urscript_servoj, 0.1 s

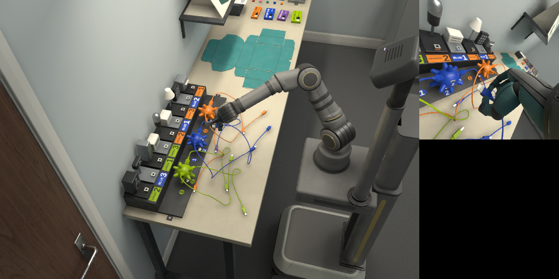R joints 35 34 62 96 -70 75 113, 535 6 182, 7 4 -100, 42 -91 -1, 6, tips 15 26 91, 15 50 92, 6 38 53. Torso joints 574. Base. Camera 165 1111 1491, 23 -60 -77, -96 -28 -7
servoj([0.6089, 0.5975, 1.0769, 1.6826, -1.2260, 1.3171, 1.9790])
rq_move(237)
set_thumb([0.015, 0.026, 0.091])
set_index([0.015, 0.050, 0.092])
set_middle([0.006, 0.038, 0.053])
set_torso([0.574])
set_base([0.000, 0.000, 0.0000])

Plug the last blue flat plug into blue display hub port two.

servoj([0.3847, 0.7906, 0.9281, 1.4956, -1.2664, 1.4928, 2.0455])
rq_move(255)
set_thumb([0.015, 0.030, 0.089])
set_index([0.016, 0.046, 0.090])
